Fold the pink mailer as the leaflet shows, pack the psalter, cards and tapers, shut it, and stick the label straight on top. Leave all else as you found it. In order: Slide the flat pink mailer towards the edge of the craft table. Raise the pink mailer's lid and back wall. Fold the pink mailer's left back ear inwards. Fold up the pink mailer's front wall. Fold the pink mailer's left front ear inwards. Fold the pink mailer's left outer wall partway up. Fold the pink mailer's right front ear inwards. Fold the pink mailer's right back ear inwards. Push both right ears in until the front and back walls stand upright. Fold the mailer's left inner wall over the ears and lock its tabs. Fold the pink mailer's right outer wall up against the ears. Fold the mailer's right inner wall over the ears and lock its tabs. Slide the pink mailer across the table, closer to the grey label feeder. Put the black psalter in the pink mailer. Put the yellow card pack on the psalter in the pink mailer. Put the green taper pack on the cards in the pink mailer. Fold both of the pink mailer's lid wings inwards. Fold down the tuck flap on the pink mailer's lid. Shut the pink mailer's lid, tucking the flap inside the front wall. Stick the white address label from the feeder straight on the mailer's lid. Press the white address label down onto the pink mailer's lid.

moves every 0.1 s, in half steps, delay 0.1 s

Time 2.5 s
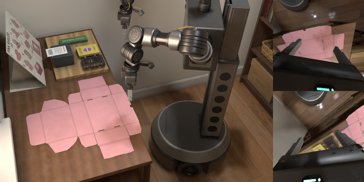C544 R486778654500600500491500400110e532684700 L494780538500600500491500400110e553697518

hold
B495500500
B483500500
B468500500
B454500499
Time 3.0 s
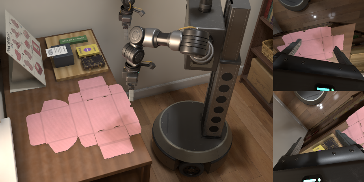C544 R491779654501600500491500400110e538684699 L499780538501600500491500400110e559697518

B444500499
B440500499
B444500499
B452500499
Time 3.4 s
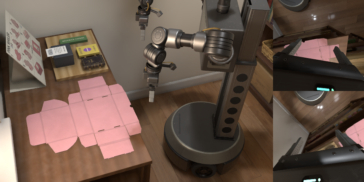C544 R516778652500600500491500400110e561684697 L524779536500600500491500400110e582697516

B465500500
B481500500
B495500505
B501500516
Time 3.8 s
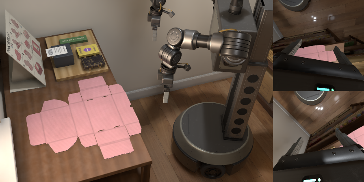C544 R525778651500600500491500400110e571684696 L534779535499600500491500400110e592697514

B501500531
L503500498 B500500546
R508496494 L509498495 B500500558
B500500568
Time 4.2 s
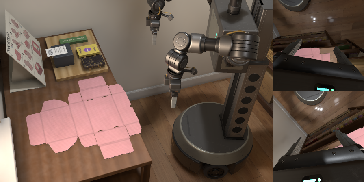C544 R525778637500600500503500400110e565684688 L547780523500600500503500400110e607697510

L502500499 B500500574
L500500500 B500500578
B500500578
B500500574
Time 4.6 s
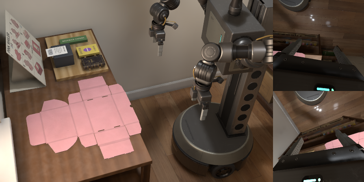C544 R529779613500600500524500403110e558684671 L575780506500600500524500403110e637697506

B500500570
B500500559
B500500548
L497498502 B500500534
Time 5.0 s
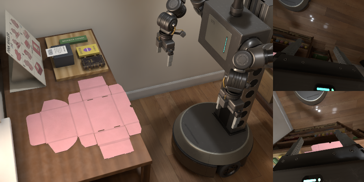C544 R536779594500600500541500409110e554684656 L601780497500600500541500409110e662697508

B500500518
R497500502 B503500505
R495500504 L494500502 B513500496
B528500491
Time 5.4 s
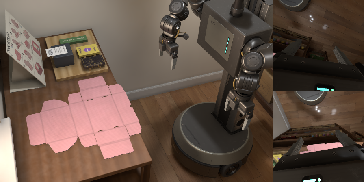C544 R537778591499600500544500410110e552684653 L604779496499600500544500410110e664697508

B542499487
B552499484
B559499482
B564499482
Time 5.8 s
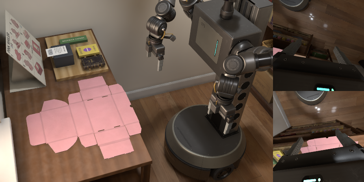C544 R516779586500600500540500408110e535684649 L578780489500600500540500408110e639697499

B563499481
B559499482
R501500502 B551499485
B540499488
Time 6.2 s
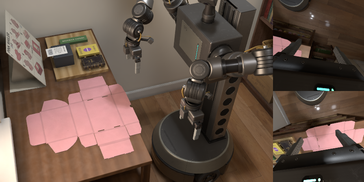C544 R490779583500600500535500406110e513684644 L548780482500600500535500406110e610697489

B527500493
hold
hold
hold
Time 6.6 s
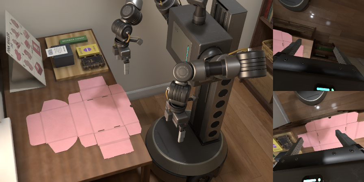C544 R484779582500600500534500406110e507684643 L540780480500600500534500406110e602697486

L504498502
hold
hold
hold
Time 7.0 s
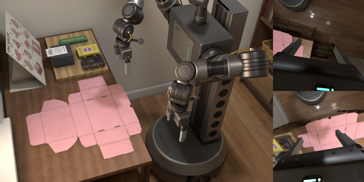C544 R484779582500600500534500406110e507684643 L540780480500600500534500406110e602697486

hold
hold
hold
hold
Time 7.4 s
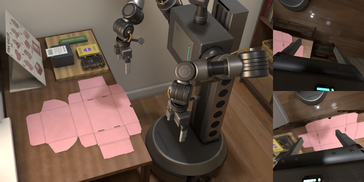C544 R484779582500600500534500406110e507684643 L540780480500600500534500406110e602697486

R479502506494528502460 L500500500500500500460
R461502512488558501460 L501500502500500500460
R448504517484574502460 L498498501500500500460
R445506517483576501460 L497498502500500500460
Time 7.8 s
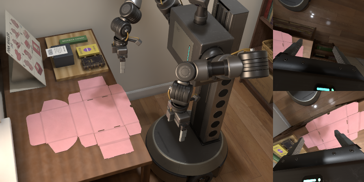C544 R478779584498600494504494400089e501685648 L541780480500600500534500406089e602697486

R445506517484576499460 L500500500500500500460
R448508515484576499460 L503500500500500500460
R450508513486574498460 L502500499500500500460
R449510516486574498460 L500500500500500500460
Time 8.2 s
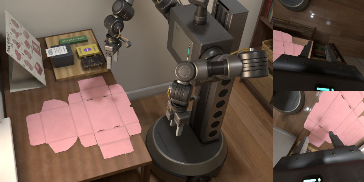C544 R468781587493599486454484412070e493689655 L541780480500600500534500406032e602697486

R445512517485576497460 L500500500500500500468
R447514516485574497460e470518526
R448516515485574497460e471520522
R448516515485576497464e473522521
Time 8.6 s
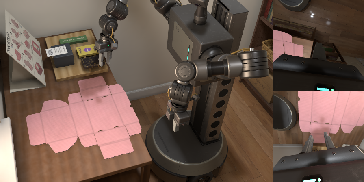C544 R457783590487597481417479448022e486693661 L540780480500600500534500406000e602697486

R449520516484576495500e472526519
R448520515484576495500e472526516
R449524516484574495500
R448524515485576494500
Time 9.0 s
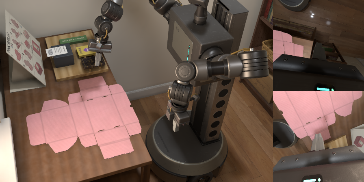C544 R447787593480596479402479498000e480698664 L540780480500600500534500406000e602697486

R448528515485576494500
R448528515484574495500
R448530515482574496500
R448532517484574495500
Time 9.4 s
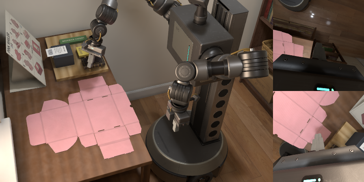C544 R437793596473594480414486548000e475705665 L541780480500600500534500406000e602697486

R448534515484574495500e478534491
R448534515483574498500e481534489
R448534515483576498500e482536486
R451534515485572497500
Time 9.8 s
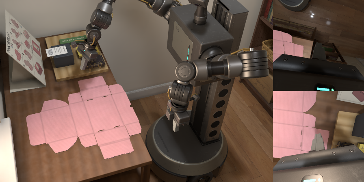C544 R427800599467593485448495586000e470712664 L541780480500600500534500406000e602697486

R467522510489546499500
R486510505496520501500
hold
hold
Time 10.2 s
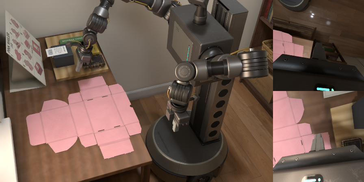C544 R422803600465593488467500595000e469716662 L540780480500600500534500406000e602697486

R502498499
L498500501
hold
L500500500
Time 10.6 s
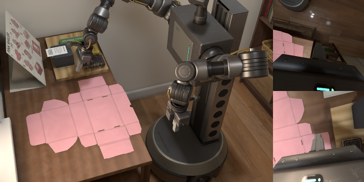C544 R422802600464593488467500594000e469716662 L540780480500600500534500406000e602697486

L504500495500502503500
L504500489501504504500
L507500482502506509500
L509502475501506512500
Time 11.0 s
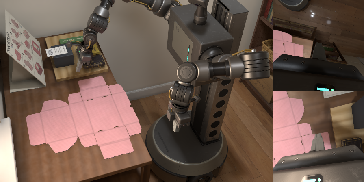C544 R423802600464593488467500594000e469716662 L541780478497600501532502405000e605698485

L510504470501508514500e544522489
L512508466502512516500e546526487
L510510464502514519500e552536485
L511516461501516522500e557550479
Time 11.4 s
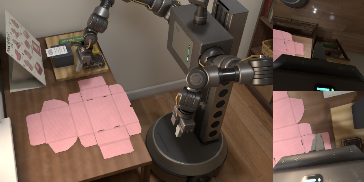C544 R423802600464593488467500594000e469716662 L543781472486599503524506403000e614704482

L509522460501520524500e557558479
L505528461500522526500
L498534461498526527500
L490540465496528528500
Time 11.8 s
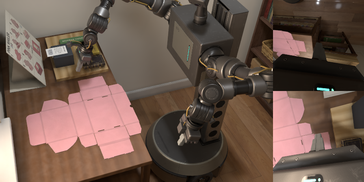C544 R423802600464593488467500594000e469716662 L544786464470595507508509401000e625717478

L481548469495530529500e535592473
L470552478492534529500e525602470
L458556485490538530500e510606470
L441558492486542531500e495604471
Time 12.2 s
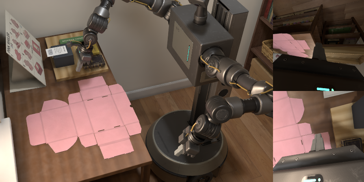C544 R423802600464593488467500594000e469716662 L539796459454588512484505401000e630736472

L426558502483544531500e478602471
L410552511479548531500e460600471
L399544520475550530500
Re500498500 L385536531470552530500e427578478
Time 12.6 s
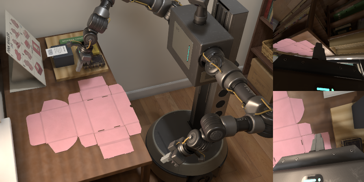C544 R423802600464593488467500594000e469716662 L522807461441579518454486412000e622755467

L376528542466554528500e417564481
L369516550462556529500e404550483
L371506559457558526500e395534488
L374504566454560523500e385518492
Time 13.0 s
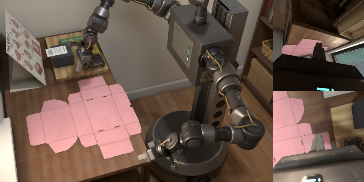C544 R423802600464593488467500594000e469716662 L497811470435572524431457442000e603766463

L383500575453560518500e382500498
L394502579450564513500e380484504
L411506578448564507500e386474512
L426508575445566504500e385460515
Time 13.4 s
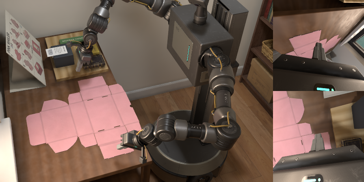C544 R423802600464593488467500594000e469716662 L476812485439574527422438493000e580764464

L442508562444564500500e397448524
L455504550442564497500e400438531
L464498535442560494500e412432533
L471492522445556492500e424428536
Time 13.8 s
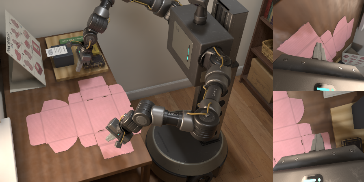C544 R423803600464593488467500594000e469716662 L466813496451585521430448549000e561753470

L478484507448550492500e435428537
L485482497451544492500e444434538
L487476490454540493500e455434537
L489472483458534492500e462438536
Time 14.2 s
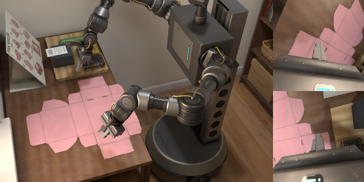C544 R423802600464593488467500594000e469716662 L463810496460591505449473582000e549740477

L493470480464528492500e470446533
L495472481470522493500e479454529
L497476482475518494500e481464525
L496482485482512496500e487470520
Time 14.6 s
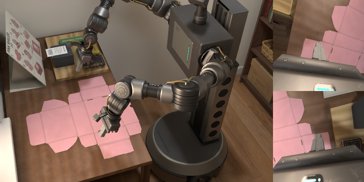C544 R423803600464593488467500594000e469716662 L461804492464593492464494593000e545730483

L498488491488508497500e491484512
L499494496e498488507
Le500494503
hold
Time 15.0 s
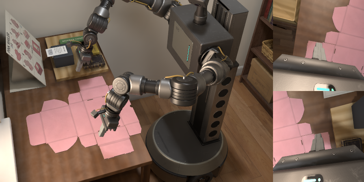C544 R423802600464593488467500594000e469716662 L461802491465593488467500594000e544727485

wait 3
R500502500e497496500 Le499500496
Re494494499 Le499496496
Re492490496 Le496490495
Re490488497 L501502502e496486495
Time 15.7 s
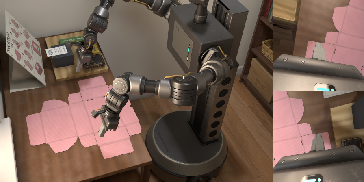C544 R422803600464593488467500594000e468715662 L461802490465593488467500594000e543727484

Re489484496 Le496482495
Re489484496 Le496482495
Re489484496 Le496482495
Re489484496 Le495482496
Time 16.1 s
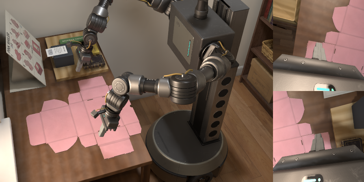C544 R423803600464593488467500594000e466711661 L461803491465593488467500594000e542723483

Re489484496 Le495480496
Re491484495 Le495480496
Re491482495 L500498500e495480496
Re492486496 Le495484496
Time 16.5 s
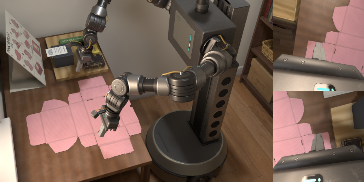C544 R423803600464593488467500594000e464708660 L461803491465593488467500594000e541719482

R500498500e493488498 Le496486498
Re496492498 Le497490500
R498496501e499492498 L500498500e497492500
hold
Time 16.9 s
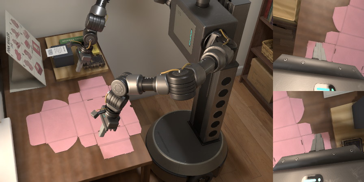C544 R423803600464593488467500594000e463706659 L461803491465593488467500594000e540717482

R500498500
hold
hold
hold
R491550495e483560501 L490550497
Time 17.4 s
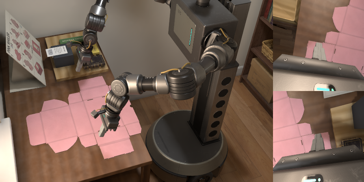C544 R422803600464593488467500594000e463706659 L461803490465593488467500594000e541717482

R481602492e475610497 L480600493
R475636494e479628486 L474634490
R473624491e491612489 L471624489
R486586495e495584491 L486588495498500501500
